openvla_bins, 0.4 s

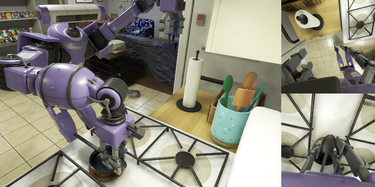R -78 217 577, -2 87 49, -59 38 -71, 41. L 141 -290 863, -1 88 48, -59 38 -71, 128. Camera 1453, 1 -88 -48

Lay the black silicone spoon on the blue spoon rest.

128 133 130 126 128 127 149 128 128 128 128 128 128 255
